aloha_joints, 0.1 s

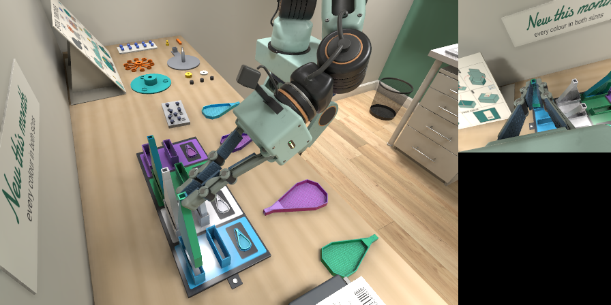R joints -56 45 1 79 -73 47 106, 583 492 227, 82 0 -57, 0 -100 0, 11. Torso joints 352. Base. Camera 658 733 543, -35 -64 -68, -89 46 3
[-0.979, 0.794, 0.019, 1.373, -1.271, 0.816, 1.857, 0.08, 0.352, 0.000, 0.000, 0.000]

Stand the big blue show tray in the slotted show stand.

[-0.986, 0.798, 0.012, 1.378, -1.279, 0.818, 1.875, 0.00, 0.352, 0.000, 0.000, 0.000]
